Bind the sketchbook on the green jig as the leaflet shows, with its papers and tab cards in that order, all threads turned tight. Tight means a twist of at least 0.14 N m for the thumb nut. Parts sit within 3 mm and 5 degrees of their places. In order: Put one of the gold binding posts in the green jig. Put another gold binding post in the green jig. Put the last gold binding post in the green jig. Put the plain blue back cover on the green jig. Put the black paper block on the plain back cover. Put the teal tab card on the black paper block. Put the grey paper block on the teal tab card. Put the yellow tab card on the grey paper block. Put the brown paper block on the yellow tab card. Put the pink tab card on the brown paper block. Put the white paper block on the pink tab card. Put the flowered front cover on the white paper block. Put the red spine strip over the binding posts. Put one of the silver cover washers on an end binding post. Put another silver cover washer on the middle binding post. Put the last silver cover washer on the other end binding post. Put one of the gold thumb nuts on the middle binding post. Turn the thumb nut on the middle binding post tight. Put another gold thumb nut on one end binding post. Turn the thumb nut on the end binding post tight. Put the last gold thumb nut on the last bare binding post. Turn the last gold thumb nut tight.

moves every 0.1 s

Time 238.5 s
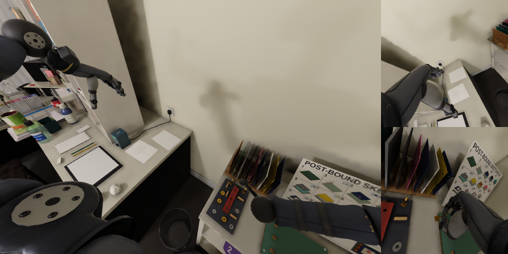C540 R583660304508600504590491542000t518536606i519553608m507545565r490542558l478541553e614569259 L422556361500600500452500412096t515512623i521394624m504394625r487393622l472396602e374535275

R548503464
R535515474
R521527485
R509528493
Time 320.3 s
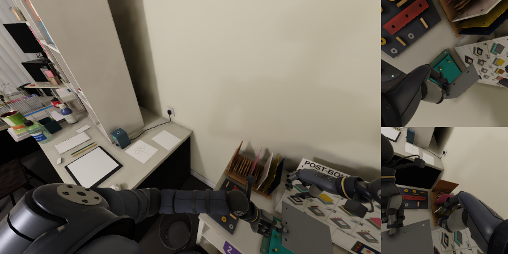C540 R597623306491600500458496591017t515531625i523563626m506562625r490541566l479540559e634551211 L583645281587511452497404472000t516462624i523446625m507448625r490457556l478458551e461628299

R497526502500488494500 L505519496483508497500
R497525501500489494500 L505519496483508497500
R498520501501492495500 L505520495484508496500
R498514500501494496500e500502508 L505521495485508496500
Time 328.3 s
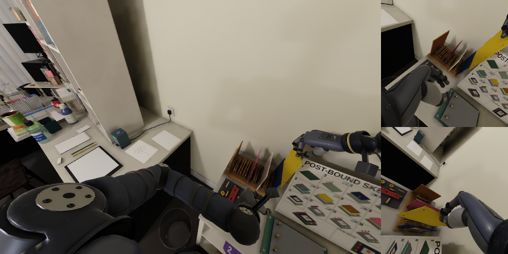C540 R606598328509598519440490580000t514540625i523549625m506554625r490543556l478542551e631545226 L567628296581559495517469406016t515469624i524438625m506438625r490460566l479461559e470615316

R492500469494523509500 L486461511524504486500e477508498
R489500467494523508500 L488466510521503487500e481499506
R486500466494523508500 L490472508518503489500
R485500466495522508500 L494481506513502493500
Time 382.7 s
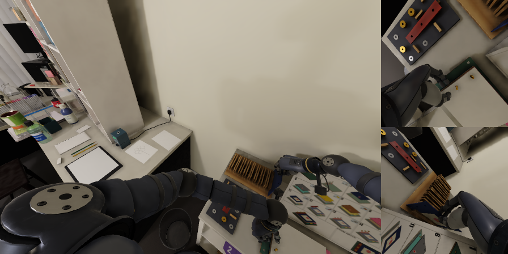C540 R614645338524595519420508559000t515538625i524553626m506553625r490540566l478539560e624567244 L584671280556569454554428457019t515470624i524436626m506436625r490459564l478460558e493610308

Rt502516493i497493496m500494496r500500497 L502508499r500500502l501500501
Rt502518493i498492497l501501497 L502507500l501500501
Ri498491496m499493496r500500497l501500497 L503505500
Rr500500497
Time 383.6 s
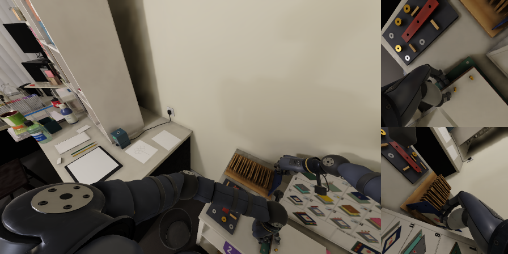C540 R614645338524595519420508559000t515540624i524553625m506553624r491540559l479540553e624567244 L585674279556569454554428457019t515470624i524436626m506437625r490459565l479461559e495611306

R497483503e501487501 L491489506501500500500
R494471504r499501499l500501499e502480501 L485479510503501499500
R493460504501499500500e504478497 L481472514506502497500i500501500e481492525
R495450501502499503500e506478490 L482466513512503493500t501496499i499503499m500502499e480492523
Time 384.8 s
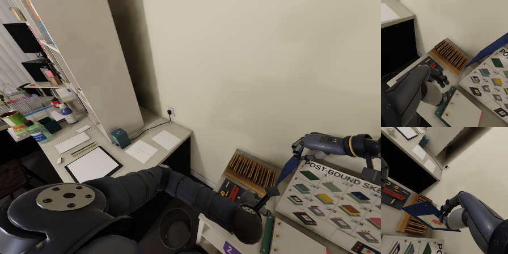C540 R602598325509597520436490576000t515540624i524552625m507553625r490542556l478542551e632541222 L567630295580560494519465408016t515469624i524438625m506438625r490460566l478461559e470615316

R485501469494523509500 L487462512524505487500e475509496
R491501473494524509500 L488466511522504488500e478503501
R495500474494524509500 L490472509518503490500e484495509
R497500476495522509500 L494481506512502493500
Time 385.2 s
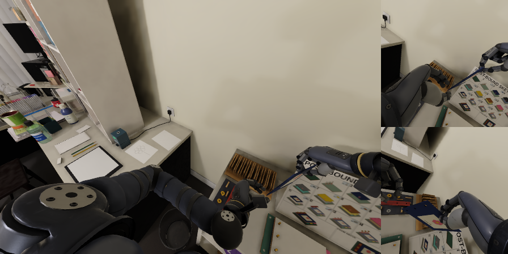C540 R597598311501599511468490594000t515540624i524552625m507553625r490542556l478542551e632536210 L562614300589545505510493401016t515469624i524438625m506438625r490460566l478461559e461616317

R498500479496519508500 L497489503508502496500
R499500485497514505500 L499495502504501498500
R499500491497509503500
R499500496498505502500
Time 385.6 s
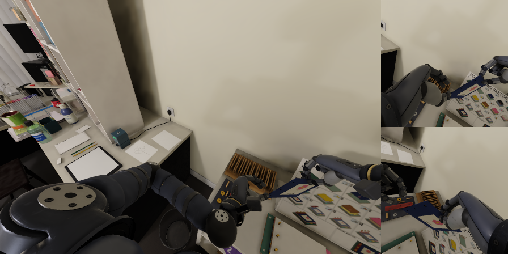C540 R596598305495600507489492599000t515540624i524552625m507553625r490542556l478542551e632537204 L561611302591541507508500400016t515469624i524438625m506438625r490460566l478461559e459615318

hold
hold
hold
L507502498501499500500
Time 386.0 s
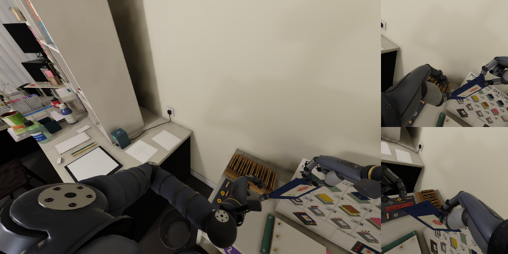C540 R596598304494600506492494599000t515540624i524552625m507553625r490542556l478542551e632537204 L561611301591541507508500400016t515469624i524438625m506438625r490460566l478461559e459615318

L514505498502498501500
L519508498502498502500
L522509499502498502500e522501494
L519507500e518500496
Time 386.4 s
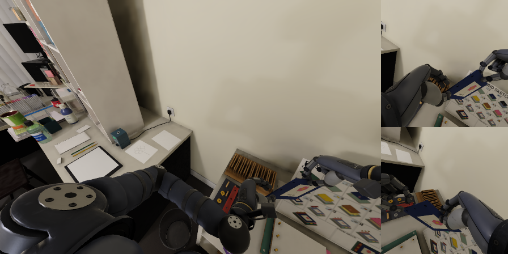C540 R596598304494600506492494599000t515540624i524552625m507553625r490542556l478542551e632537204 L569614301590543511511503401016t515469624i524438625m506438625r490460566l478461559e467616315

L513505501501499500500e511500497
L506503501
hold
L500500500
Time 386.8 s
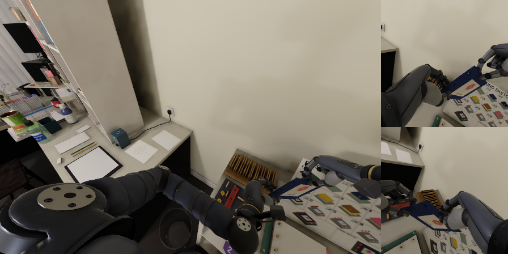C540 R596598304494600506492494599000t515540624i524552625m507553625r490542556l478542551e632537204 L573616301590542512512504401016t515469624i524438625m506438625r490460566l478461559e470616314

Lt500496500i500503500m500504500
Li500504500m500505500
Lt500496500i500504500m500505500
Ri498492497m499492496r500501500 Lt500496500i500504500m500505500
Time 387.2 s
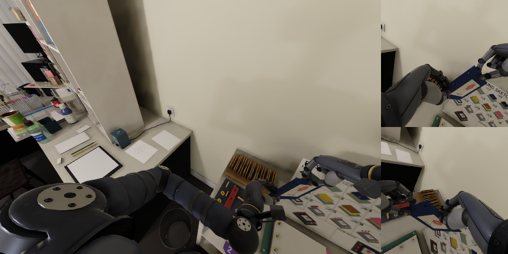C540 R596598304494600506492494599000t515540624i524552625m507553625r490542556l478542551e632537204 L573616301590543512512504401009t515465624i524441625m506442625r490460566l478461559e470616314

Li500504500m500505500
Lt500496500i500505500m500505500
Lt500496500i500505500m500504500
Lt500498500i500505500m500501499
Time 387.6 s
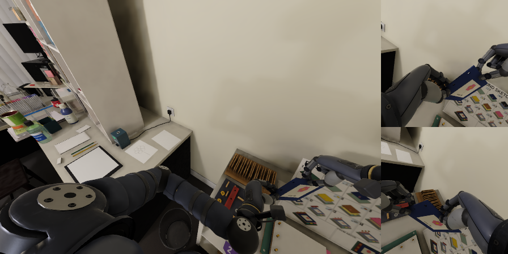C540 R596598304494600506492494599000t515540624i524553625m507553625r490543556l478542551e632537204 L573616301590542512512504401001t515463624i524445625m506447626r490460566l478461559e470616314

Lt500495498i499502499m500504498r500500499
Lt501487495i498504497m499507496r500500497l501500498
Lt502481492i498506496m499509495
Lt502483493r500500497l501499497
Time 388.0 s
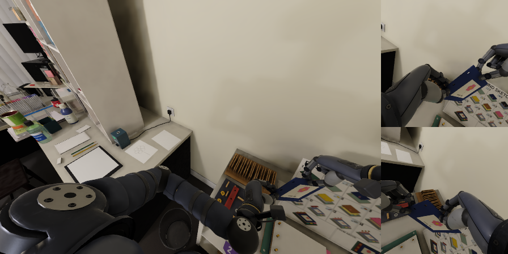C540 R596598304494600506492494599000t515540624i524553625m507553625r490543556l478542551e632537204 L573616301590542512512504401000t515461624i523447625m506448625r490460564l479460558e470616314

Li499507497r500500497
Lm499509496l501500498
Lr500500497l500500498
L499500499499500500500
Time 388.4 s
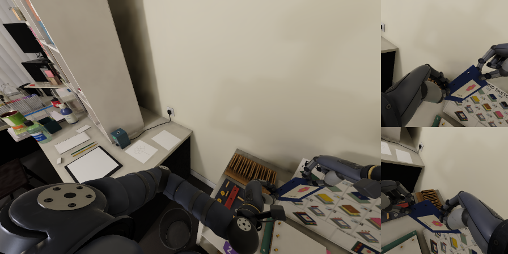C540 R596598304494600506492494599000t515540624i524553625m507553625r490543556l478542551e632537204 L573616301590543512512504401000t516460623i524447624m507448625r490460561l479460555e470616314

L500500497497499499500t501484494r500499497l500500498
Rt502512496i499494498m499494497 L500499495494498498500
Rt500504499i500498499m500498499 L501499493491496497500r500499497l500499498
Rt500499500i500501500m500501500 L501499490489495497500
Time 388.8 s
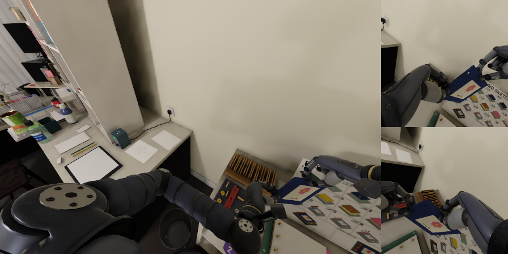C540 R596598304494600506492494599000t515540624i524553625m507554625r490543556l478542551e632537204 L573615299590541512515495401000t515460624i524447624m507448625r490459558l478460553e471618311

Rt500498500i500502500m500502500 L501499489489495497500
Rt500497500i500503500m500503500 L501501489488496497500r500499499l500499499e504512479
Rt500496500i500504500m500504500 L500509486486496497500e499518471
Rt500493500i500507500m500506500r500499502l501498502 L498517483485497498500
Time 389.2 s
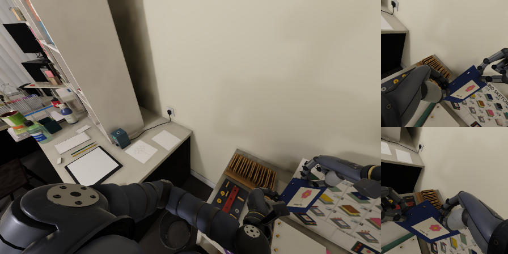C540 R596598304494600506492494599005t515537624i524556625m507557625r490543556l478542551e632537204 L574617294591539510521475405000t515461624i524447624m507448625r490458556l478458551e473624302

Rt500495500r500498506l500499502 L500521488484500499500
Rr500499504l501498506 L505522494483504500500
Rr500499503l500499503 L507523498483507500500
Rr500500502l501498503 L507523499483508500500e487501504
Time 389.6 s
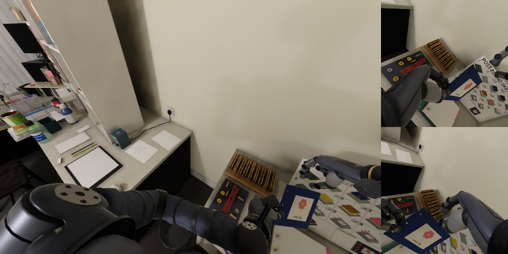C540 R596598304494600506492494599015t515532624i524562625m507562625r490541561l479540556e632537204 L575627290592540496517452414000t516461624i524447624m506449625r490458556l478458551e469628297

Rl500499503 L507523499483508500500e489499506
R499501500500499500500r500500502 L507521498483507500500e490500504
R500506500500497500500r500500502 L506519497483506500500e492500502
R500513501500495499500r500500502l500500501 L506518496483506500500e494500503
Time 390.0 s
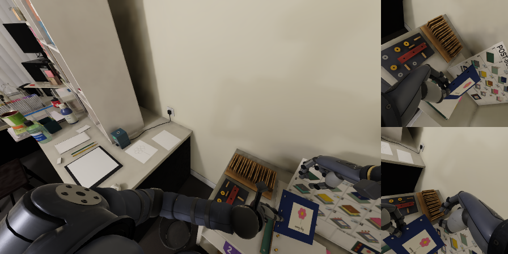C540 R596599304494600506490494599015t515532624i524562625m507562625r490541563l478539558e632537204 L579636288590536476508431428000t516461624i524447625m506449625r490458556l478458551e465628298

R500520501499492499500r500500502 L506517495482506500500e495499503
R500525502499490498500l501500501 L506515494482506500500
R500526502499489498500e502512510 L505514494482505500500
R500526502499489499500r500499501e503517508 L505515493482505500500
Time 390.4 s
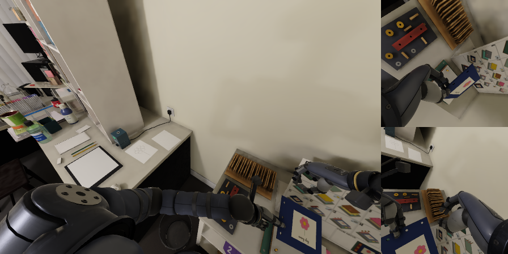C540 R596608304496600504478495597015t515532624i524562625m507562625r490541565l479539559e633541208 L581642285588528462503416446000t516461624i524447624m506449625r490458556l478458551e463628299

R500526502500489499500 L505514493483505500500e500497507
R499527502500489498500 L505514493483505500500e502495510
R499527502499489498500 L505515493482506501500
R500526502499489499500 L505515493482506501500
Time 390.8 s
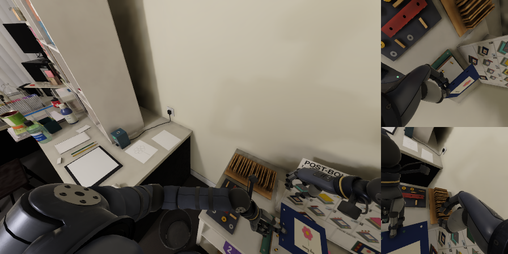C540 R596621305498600502459497591015t515532624i524562625m507562625r490540566l479539560e633546213 L584649281584515448501404473000t516461624i524447624m506449625r490458556l478458551e464626302

R500526502499489499500 L505516493482505500500
R500525501499489498500 L505518493483505500500
R500521501500491498500 L504524494488503500500
R499515501500493499500 L502529497493502500500
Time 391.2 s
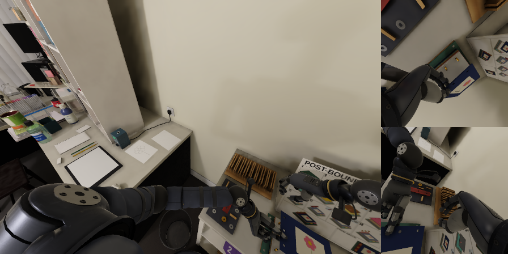C540 R596632306500600500446499584015t515532624i524562625m507562625r490540566l479539560e633552218 L586657278580502440500400497000t516461624i524447624m506449625r490458556l478458551e467627299

R499508500 L500527498
L499520499499500500500
L500510499t500482493i498507498m499507497r500499499
L500503500
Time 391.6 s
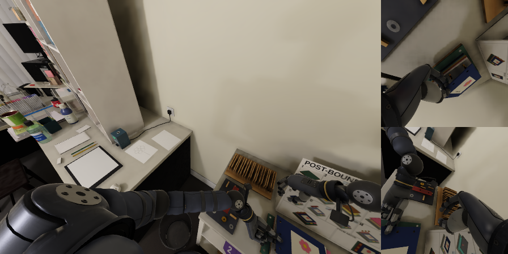C540 R596634306500600500443500582015t515532624i524562625m507562625r490540566l479539560e633553219 L586666278580500439500400500000t516461624i524447625m506449625r490458556l478458551e468628296

R500500500
hold
hold
L500500500502501499500
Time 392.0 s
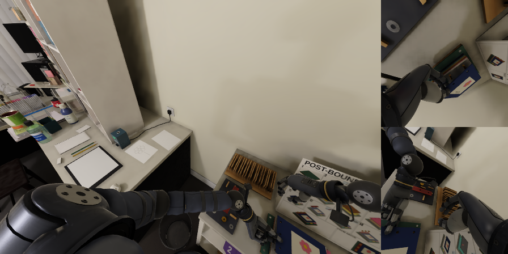C540 R596634306500600500443500582015t515532624i524562625m507562625r490540566l479539560e633553219 L586666278580500440500400500000t515461624i524447625m506449625r490457556l478458551e468628296

L500501500504502497500
L500502501506503496500
L500502501507503496500
L500500500507502502500
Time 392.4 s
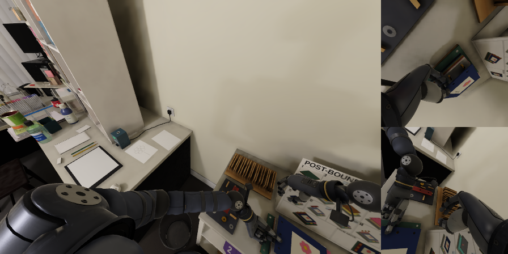C540 R596634306500600500443500582015t515532624i524562625m507562625r490540566l479539560e633553219 L586667278577501437495400492000t515461624i524447625m506449625r490457556l478458551e468628297

L500499500508501508500
L501499500509501511500e511491512
L501500499509500513500
L501499500509500513500
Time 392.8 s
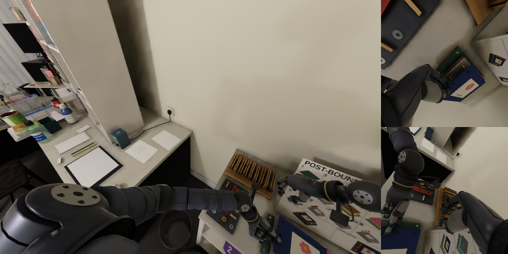C540 R596634306500600500443500582015t515532624i524562625m507562625r490540566l479539560e633553219 L586667278575521437510403479000t515461624i523447625m506449626r490457556l478458551e472625301

L501499500508500512500
L501500499506500509500
L500500500505500505500
Lm499509495
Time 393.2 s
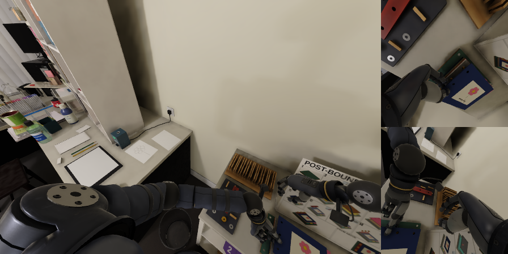C540 R596634306500600500443500582015t515532624i524562625m507562625r490540566l479539560e633553219 L586668278571537440523408469000t515460624i524446625m506448626r490457556l478458551e478622302

L500499500500500501500
hold
L500500500500500500500
hold
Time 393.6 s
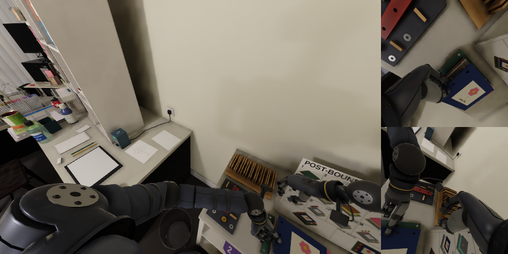C540 R596634306500600500443500582015t515532624i524562625m507562625r490540566l479539560e633553219 L586668278571538440524408469000t515460624i524446625m505448626r490457556l478458551e478622302

L500502500501500501500
L500503500501500502500
L500503500502500503500
L500503500504500505500
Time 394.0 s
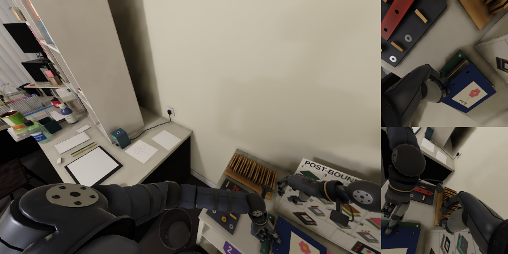C540 R596634306500600500443500582015t515532624i524562625m507562625r490540566l479539560e633553219 L586669278569542441527410467000t515460624i524446625m505449626r490457556l478458551e479622302

L501502498506500508500
L501500498507500510500e520487506
L501500499506500509500e519485509
L501500500505500507500
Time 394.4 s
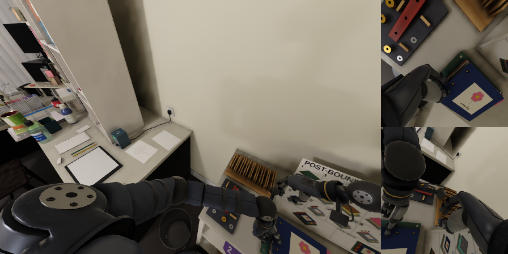C540 R596634306500600500443500582015t515532624i524562625m507562625r490540566l479539560e633553219 L586670278564554445537416460000t515460624i524446625m505448626r490457556l478458551e486617304

L500500500503500504500
Lt501484494i498509496m500510494
Le501497503
hold
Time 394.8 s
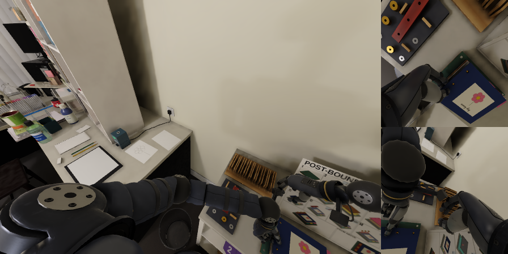C540 R596634306500600500443500582015t515532624i524562625m507562625r490540566l479539560e633553219 L586670278562558447539419458000t515460624i524446625m506448626r490457556l478458551e488616305

hold
hold
Rt500495502i500507502m499497498
Rt499482503i498521503m498486485
Rt500468502i496533501m499482468
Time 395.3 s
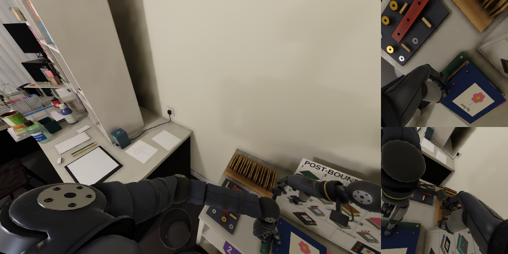C540 R596634306500600500443500582022t515526626i524570628m506557621r490540566l479539560e633553219 L586670278562558447539418458000t515460624i524446625m506448626r490457556l478458551e488616305

Rt501464498i493535497m500487459
Rt501472496i493524495m501494468
Rm501499484
Rm500499494
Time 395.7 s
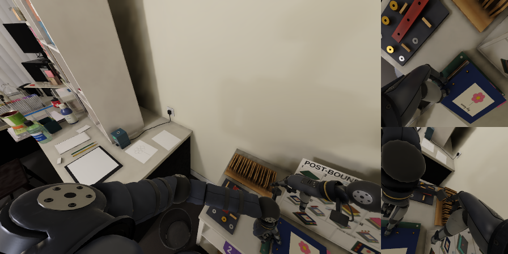C540 R596634306500600500443500582070t515489623i516605624m506543578r490540566l479539560e633553219 L586670278562558447539418458000t515460624i524446625m506448626r490457556l478458551e488616305

Rm500501495
hold
Rt500504501i499491502 Lt500489495i498507497m500508495
Rt500512502i499483500 L500500500498498502500t500496499i499502499m500503499
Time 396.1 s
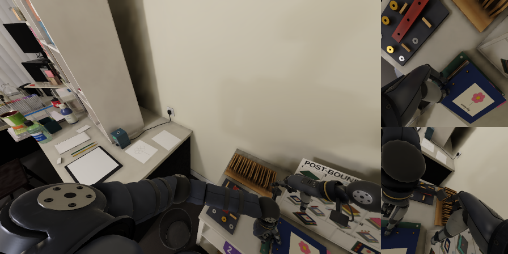C540 R596634306500600500443500582067t515490624i515601625m506544574r490540566l479539560e633553219 L586670278562558446540418458000t515460623i523446625m506448626r490457556l478458551e488616305

Rt500516500i500484497 L500501500496497503500t500501500i500499500m500499500e504496502
Rt500513498i500488492 L500501500497497502500t500502500i500498500m499498500
Rt500510493i501488484 L499501501499499501500t500503500i500496500m499497500
Rt500511486i501489486 L496500502t500504500i500495500m500495500
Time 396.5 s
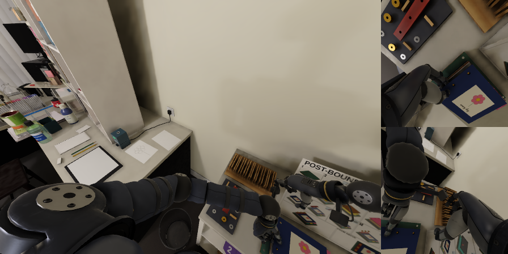C540 R596634306500600500443500582039t516507620i516580613m506544574r490540566l479539560e633553219 L586670278562557446543418462004t514464624i523443625m505446626r490457556l478458551e489615306

Rt500510485i501491491 L493499504t500509500i500492500m500487499r500502504l501502503
Rt501511488i500498497 L493499504i501492500m501486499r500501503l500501503
Rt500504495i500498500 L494499504t500504501i501492501m501490499r500502507l501502505
Rt500503498i500499500 L495498503m501499500r500501504l500501502
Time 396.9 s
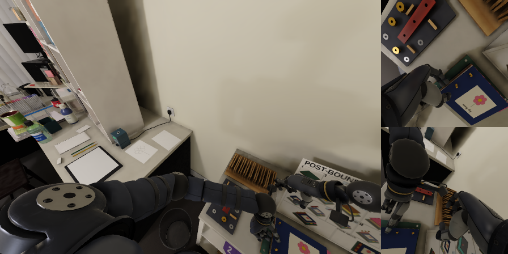C540 R596634306500600500443500582026t516518607i516575608m506544574r490540566l479539560e633553219 L583669280562557446543418462023t514471624i524435625m506433625r490459561l478460555e486615307

L496498502i500500501l500500502
Rt500505499i500496499m500500498r500500498l500501499 Li500502500r500500502l500500502
Rt500501500i500498500m501500500r499500500l500501500 Lm500502500
Rt501503500i501496499m500500499r500500499l500501499 Lr500500502
Rt501499500i500502500m500500501r500500501l500500501 Lr500500502l500500502
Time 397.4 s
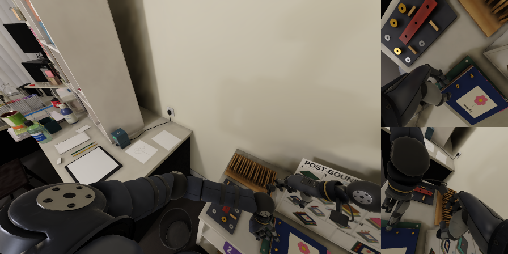C540 R596634306500600500443500582021t516521606i517571607m506544573r490540565l479540559e633553219 L582669280562557446543418462020t515470625i524436626m506436625r490460564l478460558e485615308

R500499500 L500499501
R500495500t500499500e500492502 L500495500r500500502e500494502
R500487500e500485502 L500487500l501501501e500486501
R499480500e500480501 L500479500e500480500
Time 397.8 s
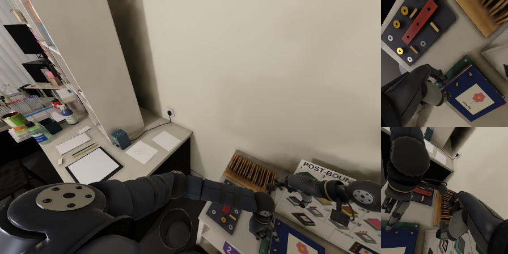C540 R596634306500600500443500582023t517521606i517573607m506544574r490540566l479539560e633552219 L582669280562557446543418462020t515470625i524436626m506436625r490460566l478460559e485615308

R499475499e500478499 L499475500e500478501
R499475499e500478499 L499475500e500478501
R500477500e500478500 L500477501e500478501
R500480501e500479501 L500480500e500479500
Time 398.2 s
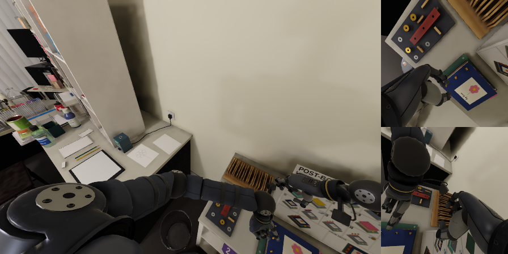C540 R596633306500600500443500582023t517521606i517573607m506544574r490540566l479539560e633553219 L583667281562557446543418462020t515470625i524436626m506436625r490460566l479461560e485616309

R500486501e500482502 L500486500e500481498
R500494500e500490502 L500494500e500489498
hold
hold
